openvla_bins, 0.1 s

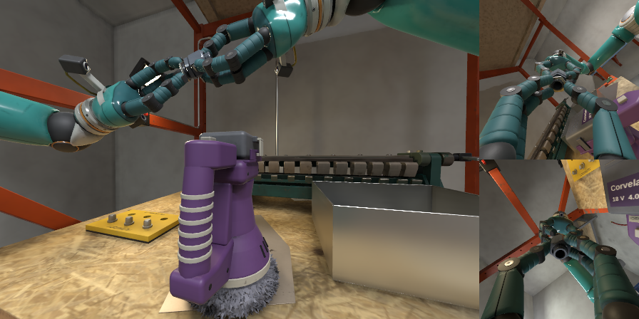R -52 -150 251, -92 35 19, 22 85 -48, 19, tips 0 -19 145, 12 15 146, -12 19 146. L -97 -132 257, 92 -35 -18, 17 77 -62, 15, tips 0 16 145, 12 -17 146, -12 -15 147. Base. Camera 1105, 0 -100 -1

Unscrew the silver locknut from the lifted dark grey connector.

128 128 128 128 128 128 10 128 128 128 128 128 128 128 128 128 128 128 128 128 128 128 42 128 129 128 128 127 128 128 127 128 128 128 128
